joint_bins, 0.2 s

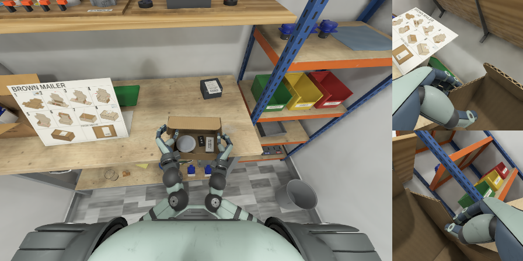R joints -2 13 122 111 -73 0 -97, 455 -105 1012, 92 39 10, 38 -92 8, 0, tips 19 39 103, 16 50 106, 6 51 109, -10 45 101. L joints -5 7 127 125 -71 9 -118, 455 107 1057, 93 -36 -3, -36 -93 -5, 43, tips 13 -12 104, 18 -68 105, 3 -67 105, -10 -67 102. Torso joints 823. Base. Head 0 56. Camera 122 -1 1545, 56 0 -83, 0 -100 0

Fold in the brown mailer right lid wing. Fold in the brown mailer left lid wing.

128 128 128 128 128 128 128 0 128 128 128 128 128 128 128 128 128 128 128 128 131 127 129 127 128 131 127 135 128 128 128 128 128 128 128 128 128 128 128 128 128 128 128 128 128 128
